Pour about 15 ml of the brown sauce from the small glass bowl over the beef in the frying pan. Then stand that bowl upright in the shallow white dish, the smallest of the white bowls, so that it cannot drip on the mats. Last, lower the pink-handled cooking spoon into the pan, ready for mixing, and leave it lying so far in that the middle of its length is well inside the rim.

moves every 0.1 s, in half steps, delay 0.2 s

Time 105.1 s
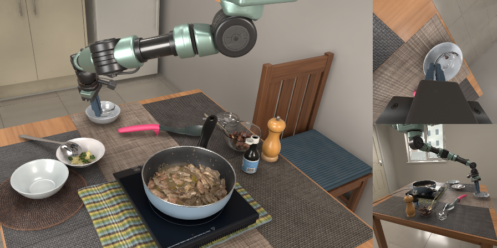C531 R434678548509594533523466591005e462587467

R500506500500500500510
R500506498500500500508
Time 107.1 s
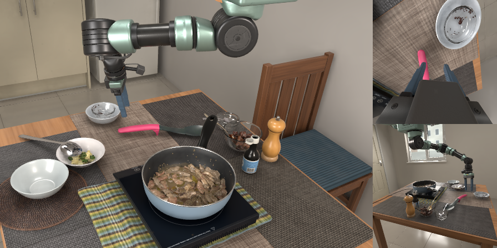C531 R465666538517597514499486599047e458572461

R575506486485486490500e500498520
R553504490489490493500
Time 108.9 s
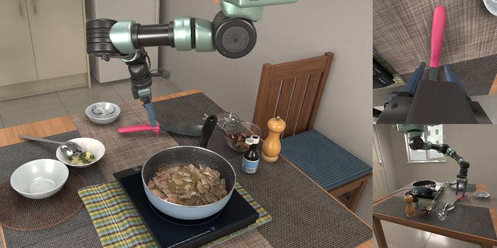C531 R485674534526597503486500599051e459575467

R508530499
R506518499
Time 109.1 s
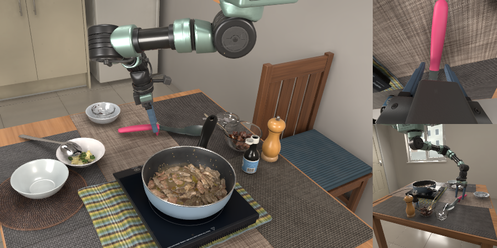C531 R487680534526597503486500599051e460580468

R502508500
hold
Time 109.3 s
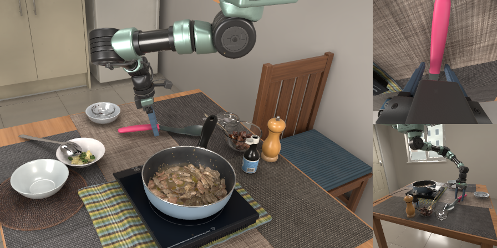C531 R487682534526597503486500599051e460582469

hold
R500500500500500500460
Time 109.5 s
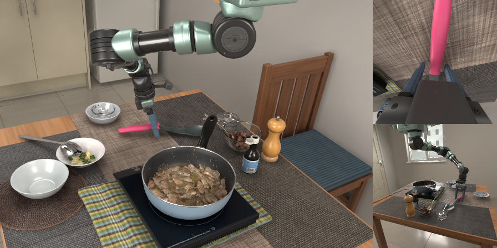C531 R487683534526597503486500599051e460582469

R500500500500500500460
R500500500500500500460
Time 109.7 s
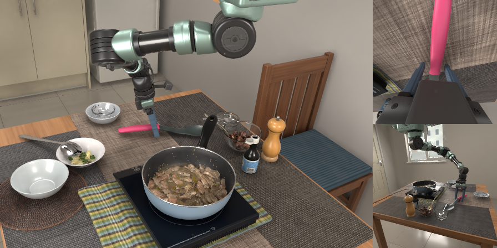C531 R487683534526597503486500599049e460582469

R500500500500500500466
hold
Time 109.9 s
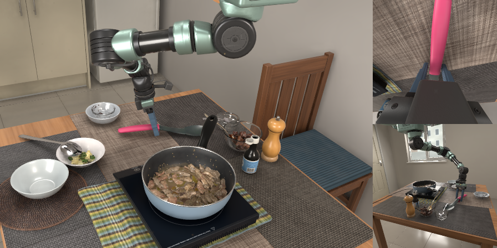C531 R487683534526597503486500599027e460582469

hold
hold
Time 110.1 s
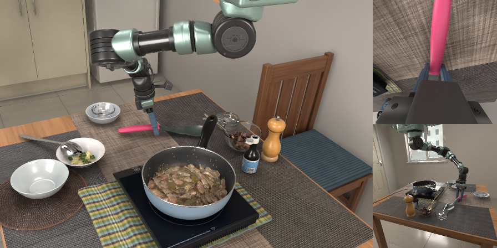C531 R487683534525597503486500599027e460582469

hold
hold
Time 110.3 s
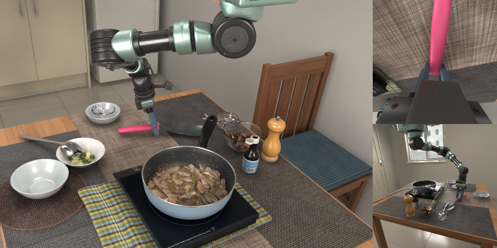C531 R487683534525597503486500599027e460582469

R496496500
R490492499e498488498
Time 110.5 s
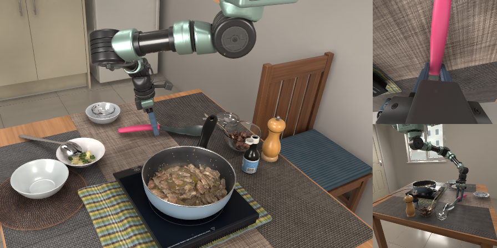C531 R487683534525597503486500599027e460582469

R476490497e497486494
R461486494
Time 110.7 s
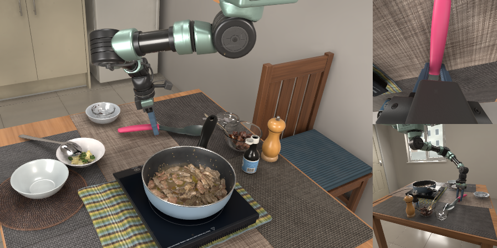C531 R486682534525597503486500599027e460581469

R455474491
R456460485500498500500
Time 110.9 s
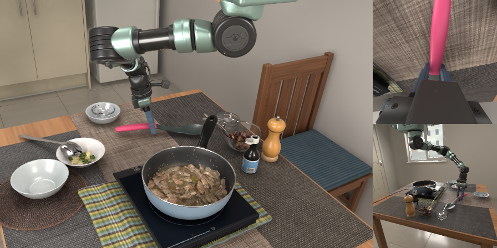C531 R482681534525597503486500599027e460580467

R467442477
R481424474500496500500e492448459
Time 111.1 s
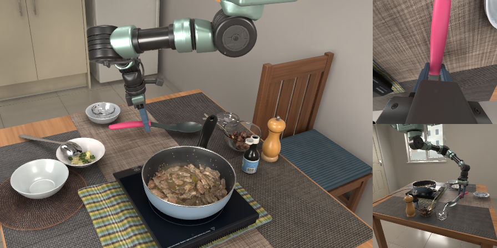C531 R478678533525597503486500599027e459579466

R493412471500496500500e494436458
R497408470500496500500
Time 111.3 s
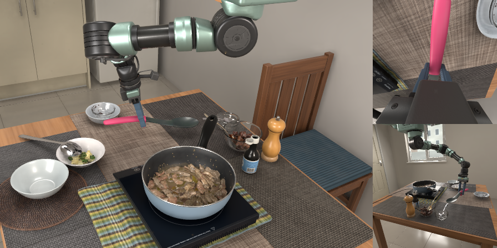C531 R475668529525597504484500599027e458572460

R501414470500496498500
R501426476500496498500
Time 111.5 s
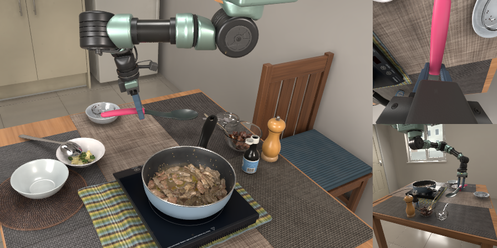C531 R475658526525597505483500599027e458564454

R500448482498496500500
R499468490
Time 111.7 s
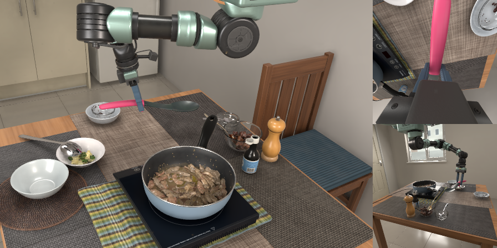C531 R475651523525597505482499598027e458562452

R500484496
hold
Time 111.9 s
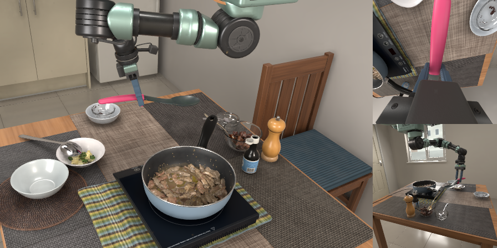C531 R475646522525597505480500598027e459557448

hold
hold
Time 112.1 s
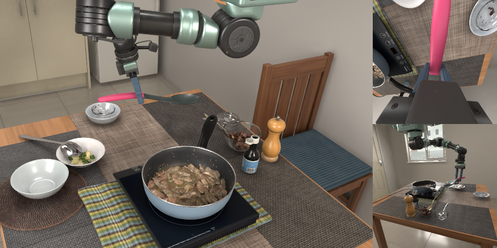C531 R475645521525597505480500598027e459557448

R500500498
R503500486e503490486
